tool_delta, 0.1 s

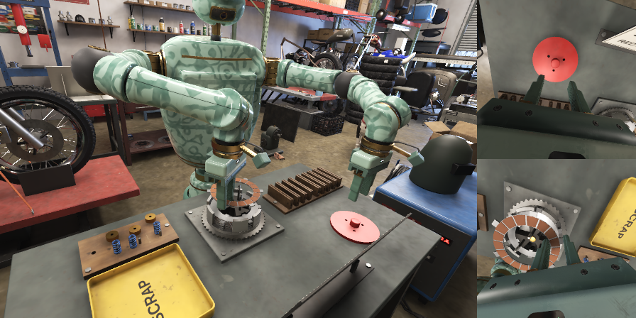R -10 328 461, 0 100 1, -41 1 -91, 27. L 343 334 531, -2 100 0, -81 -2 -58, 46. Base. Camera 1304, 3 43 90, 100 -6 0

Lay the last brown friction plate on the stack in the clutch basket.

R500500518500500500473 L504497538503501500500 B500500500
